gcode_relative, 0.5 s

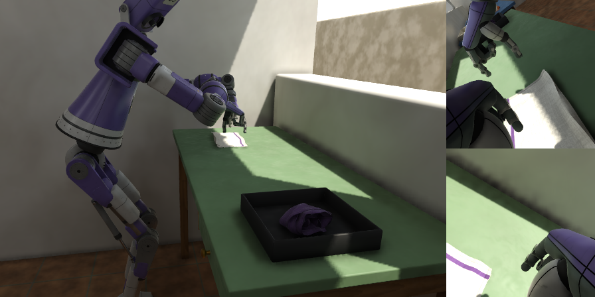R 485 55 887, 0 0 -100, 98 -21 0, 51, tips 15 2 125, 15 93 126, 6 43 74, -10 40 66. L 504 255 877, 0 0 -100, 2 100 0, 28, tips 15 -17 124, 15 -76 126, 6 -43 74, -10 -40 66. Base. Camera 110 -1423 1230, 21 94 -27, 98 -21 1

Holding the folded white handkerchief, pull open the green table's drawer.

T1 G91 G1 X0.0 Y0.0 Z0.0 A0.0 B0.0 C0.0 S54.4
T2 G91 G1 X-7.4 Y-20.7 Z-56.9 A0.0 B0.1 C-3.2 S27.6
